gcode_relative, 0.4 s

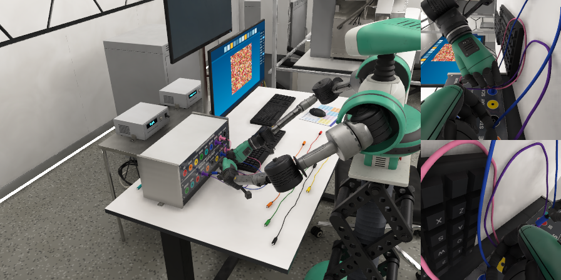R 636 -100 59, 92 -20 -33, 4 90 -43, 0, tips 18 43 105, 19 52 107, 6 43 65, -10 42 58, -21 41 53. L 606 58 67, 78 -25 -57, 10 95 -28, 0, tips 18 -40 107, 19 -52 108, 7 -45 63, -10 -43 56, -22 -42 51. Base. Camera -37 1357 1031, 41 -78 -48, -90 -43 -6

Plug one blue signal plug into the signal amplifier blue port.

T1 G91 G1 X-18.0 Y0.2 Z0.8 A0.2 B0.2 C0.0 S11.4
T1 M100 (thumb) -1.3 -15.5 2.8
T1 M100 (index) -2.5 13.3 3.8
T1 M100 (middle) 0.0 0.2 3.0
T1 M100 (ring) 0.1 -0.3 2.4
T1 M100 (little) -0.5 -0.5 2.5
T2 G91 G1 X-38.4 Y0.3 Z5.0 A1.5 B2.4 C0.0 S0.0
